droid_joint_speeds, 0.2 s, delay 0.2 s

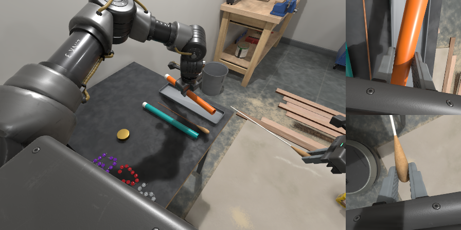R joints 89 49 -92 112 -66 -3 -95, 522 -241 153, 18 31 -93, 92 -38 5, 18. L joints 101 22 -121 86 -64 -7 43, 642 246 124, 30 15 -94, 90 -37 23, 27. Torso joints 790. Base. Head 29 51. Camera 117 35 640, 56 30 -77, 48 -88 0

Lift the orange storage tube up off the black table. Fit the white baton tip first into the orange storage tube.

[-0.01, 0.02, 0.02, 0.28, -0.03, -0.10, 0.24, 0.92, -0.01, -0.06, 0.01, -0.11, 0.00, 0.04, -0.04, 0.84, 0.000, 0.000, 0.000, 0.00, 0.00, 0.00]
